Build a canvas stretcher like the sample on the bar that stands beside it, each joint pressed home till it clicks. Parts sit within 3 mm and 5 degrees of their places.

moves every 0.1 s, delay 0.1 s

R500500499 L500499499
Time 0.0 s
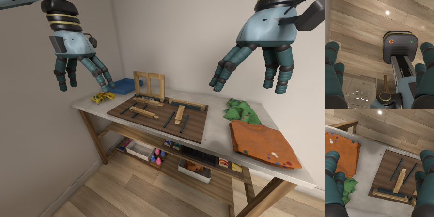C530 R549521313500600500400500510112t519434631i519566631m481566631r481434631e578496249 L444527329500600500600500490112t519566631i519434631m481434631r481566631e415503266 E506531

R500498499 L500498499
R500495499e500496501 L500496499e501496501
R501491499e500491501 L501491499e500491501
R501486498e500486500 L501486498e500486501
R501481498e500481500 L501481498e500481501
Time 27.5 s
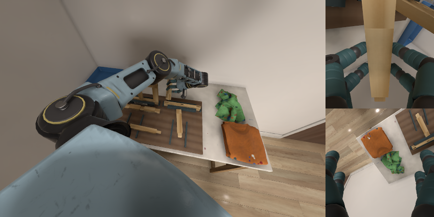C556 R589511275500600500424500565112t519434631i519566631m481566631r481434631e576487206 L514632380427555540436424486027t518521630i519478631m481478630r481521630e496561330 E541556

L523492477493528529500
L525492475492527529500
L528491475491527530500
L530490474491527530500
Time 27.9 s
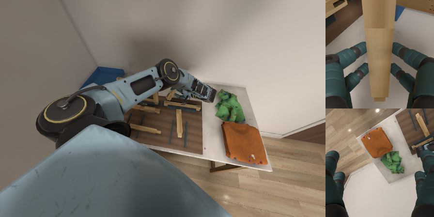C556 R589511275500600500424500565112t519434631i519566631m481566631r481434631e576487206 L523629372428534561466407511027t518521630i519478631m481478630r481521630e503564324 E541556

L532489474491527531500
L533489474491526531500
L533489476492526531500e515504483
L533490477494525531500e510505485
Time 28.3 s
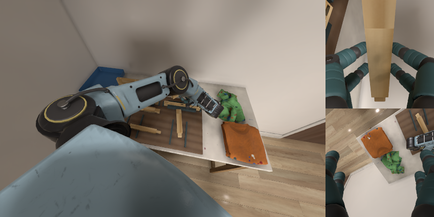C556 R589511275500600500424500565112t519434631i519566631m481566631r481434631e575487206 L535625364442517580508404526027t518521630i519478631m481478630r481521630e510565317 E541556

L531491479495525532500e507506489
L529492481496524533500e505505491
L527493485497524534500e502504496
L525493487498523534500e499503500
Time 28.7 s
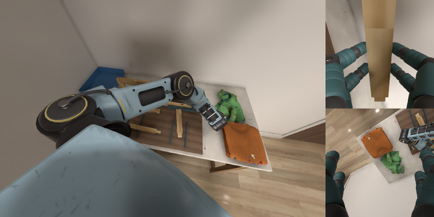C556 R589511275500600500424500565112t519434631i519566631m481566631r481434631e575487206 L546622358464504593551417524027t518521630i519478631m481478630r481521630e512566314 E541556

L522495490498522535500e496500504
L520496492499521535500e495499506
L517498495499521536500e494497509
L515500496500520536500e490498512
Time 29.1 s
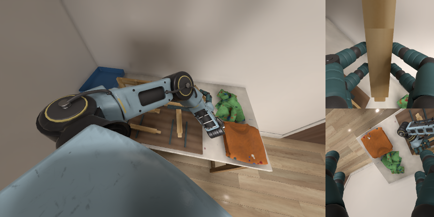C556 R589511275500600500424500565112t519434631i519566631m481566631r481434631e576487206 L555620354490497599584447507027t518521630i519478631m481478630r481521630e510566316 E541556

L511502499500518536500i500546468e487499515
L509504501500516534500e485501516
L505505502500512528500e486502514
L503504502500509520500e487503512
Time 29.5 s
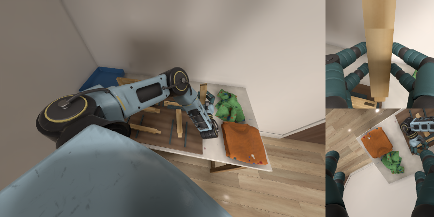C556 R589511275500600500424500565112t519434631i519566631m481566631r481434631e576487206 L560621354512498599598487488027t518521630i519478631m481478630r481521630e506566321 E541556

L500502501500505511500e492503507
hold
hold
hold
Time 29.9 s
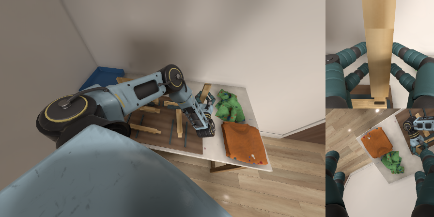C556 R589511275500600500424500565112t519434631i519566631m481566631r481434631e576487206 L561622354518500598598500482027t518521630i519478631m481478630r481521630e504566323 E541556

hold
hold
L499499500
L499499501
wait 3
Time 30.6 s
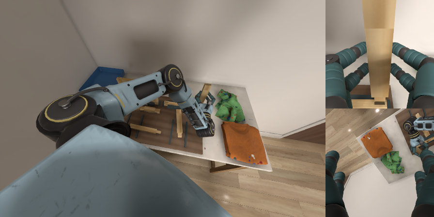C556 R589511275500600500424500565112t519434631i519566631m481566631r481434631e576487206 L561622355518500598598500482027t518521630i519478631m481478630r481521630e504566323 E541556

L499500499
L499502499500500501500
L500503499e497507500
L500505499500500502500e496510500
L499506499e495511500
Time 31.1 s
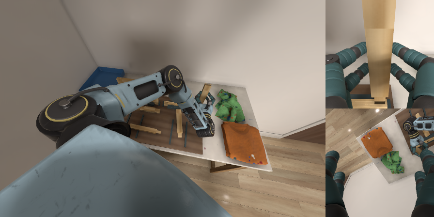C556 R589511275500600500424500565112t519434631i519566631m481566631r481434631e576487206 L561623355518500598598501482027t518521630i519478631m481478630r481521630e503568323 E541556

L499506499e496511499
L499506499e496510499
L499506499e496511499
L499506499e496510499
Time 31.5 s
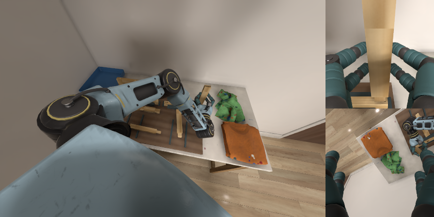C556 R589511275500600500424500565112t519434631i519566631m481566631r481434631e576487206 L561626355518501598598502482027t518521630i519478631m481478630r481521630e502571323 E541556

L499506500
L499506500
L499506499
L499506499
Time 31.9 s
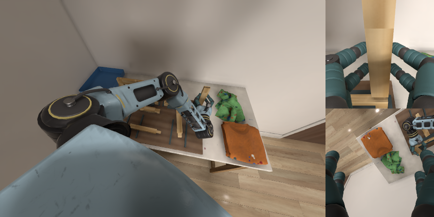C556 R589511275500600500424500565112t519434631i519566631m481566631r481434631e576487206 L561628355518500598598502482027t518521630i519478631m481478630r481521630e501574322 E541556

L499506499
L499506499e497508498
L499506499t500470485i500546467m500545468e496510498
L499506500e495511498
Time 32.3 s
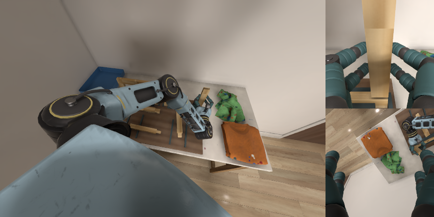C556 R589511275500600500424500565112t519434631i519566631m481566631r481434631e576487206 L561630355518500598598502482027t518521630i519478630m481478630r481521630e500576321 E541556

L499506500
L499506499
L498506499
L499508499
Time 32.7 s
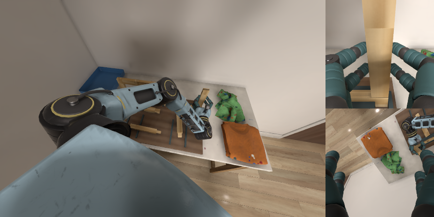C556 R589511275500600500424500565112t519434631i519566631m481566631r481434631e576487206 L562631355518500598598502482027t519521630i519478630m481479630r481522630e500579321 E541556

L499508500
hold
Lt500469484i500546469m500545469
hold
hold
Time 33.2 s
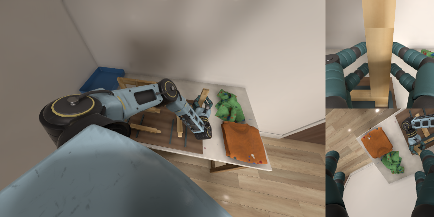C556 R590511275500600500424500565112t519434631i519566631m481566631r481434631e576487207 L562632356518499598598502482027t519521630i519478630m481478630r481521630e501579321 E541556

L499504500t500476489i500538479m500537479r500463480
L499502500500500500500t500491497i500514495m500514495r500486495
L499500500t500501500i500499500m500499500r500501500
L498500499t500503500i500497500m500497500r500503500
L497500495t500505500i500496500m500496500r500505500
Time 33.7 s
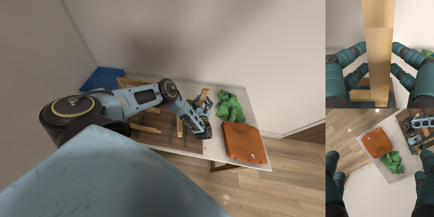C556 R590511275500600500424500565112t519434631i519566631m481566631r481434631e576487206 L562632355518499598598502482032t519523630i519475631m481476631r481524630e500579320 E541556

L496499491t500508501i500493500m500492500r500508500
L494499484497503500500t500507501
L492500480493506500500m500495500
L486502481485511500500
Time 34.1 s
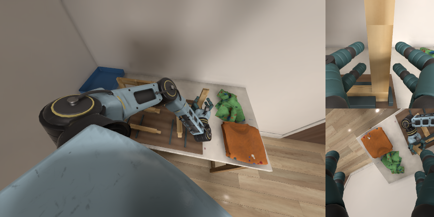C556 R589511275500600500424500565112t519434631i519566631m481566631r481434631e575487206 L560632350521503598598501479045t519531631i519469631m481469631r481531630e499578322 E541556

L481505486478515501500
L474507491472518502500
L468510495467518503500r500500501e440469540
L465510495464515504500e430472535
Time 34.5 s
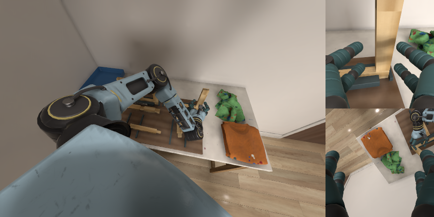C556 R589511275500600500424500565112t519434631i519566631m481566631r481434631e576487206 L553635346538531587592495461047t519531631i519468631m481468631r481531630e485569334 E541556

L464510495462511506500
L466508492462506508500
L468507490462501510500
L473506487462495512500
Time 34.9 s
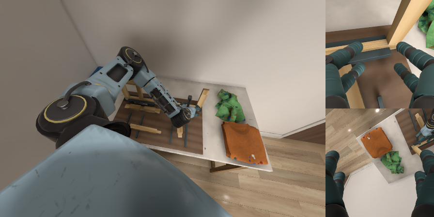C556 R589511275500600500424500565112t519434631i519566631m481566631r481434631e576487206 L541639343541568561589484458047t519531631i519468631m481468631r481531631e464559341 E541556

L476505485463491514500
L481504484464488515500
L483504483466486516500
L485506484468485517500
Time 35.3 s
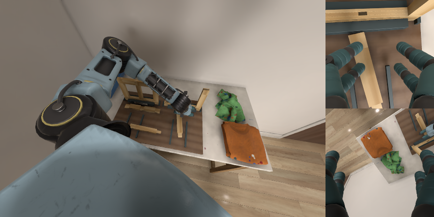C556 R590511275500600500424500565112t519434631i519566631m481566631r481434631e576487206 L533642338521593530596486476047t519531631i519468631m481468631r481531631e458553342 E541556

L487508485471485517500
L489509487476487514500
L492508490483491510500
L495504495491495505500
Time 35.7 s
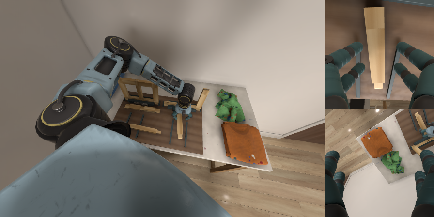C556 R589511275500600500424500565112t519434631i519566631m481566631r481434631e576487206 L529645333502600503600498494047t519531631i519468631m481468631r481531631e461554342 E541556

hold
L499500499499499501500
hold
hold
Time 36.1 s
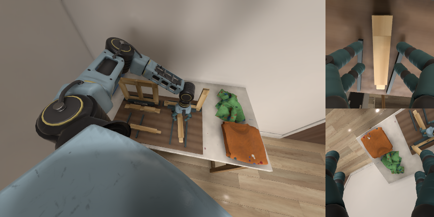C556 R589511275500600500424500565112t519434631i519566631m481566631r481434631e576487206 L528646333500600499600500496047t519531631i519468631m481468631r481531631e461555342 E541556

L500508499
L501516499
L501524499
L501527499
